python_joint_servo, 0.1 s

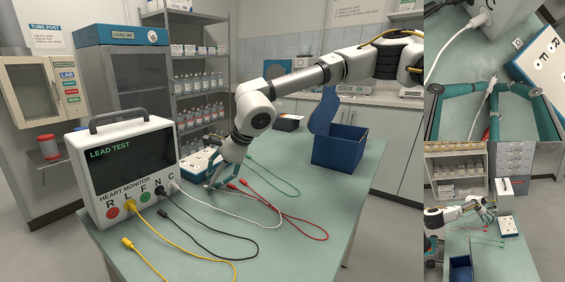R joints 123 46 -122 99 -98 52 -52, 696 -178 12, 48 7 -87, 30 -95 9, 4, tips 0 -18 197, 4 1 199, -2 1 199. Torso joints 218. Base. Camera 291 231 387, 65 -67 -36, -73 -68 -4
arm.servo_j([2.154, 0.803, -2.122, 1.726, -1.718, 0.914, -0.914])
arm.gripper.move(0.004)
arm.move_thumb(0.000, -0.018, 0.197)
arm.move_index(0.004, 0.001, 0.199)
arm.move_middle(-0.002, 0.001, 0.199)
torso.move(0.218)
base.move(0.000, 0.000, 0.000)

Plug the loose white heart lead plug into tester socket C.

arm.servo_j([2.182, 0.811, -2.122, 1.726, -1.700, 0.927, -0.973])
arm.gripper.move(0.048)
arm.move_thumb(0.000, 0.010, 0.186)
arm.move_index(-0.035, -0.020, 0.174)
arm.move_middle(0.037, -0.021, 0.173)
